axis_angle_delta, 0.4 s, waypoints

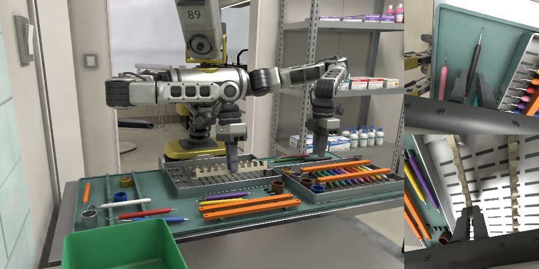R 449 -52 48, 25 0 -97, -97 -2 -25, 7. L 378 285 38, 0 0 -100, 100 0 0, 18. Base. Camera 1213 -380 370, -92 29 -27, 30 95 0

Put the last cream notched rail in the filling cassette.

right position: 0.3 0.0 -1.0; rotation: -0.01 1.00 -0.02 12.8; gripper: 0.0
left position: 0.0 0.0 0.0; rotation: 0.16 -0.47 -0.87 0.2
base: 0.0 0.0 0.0
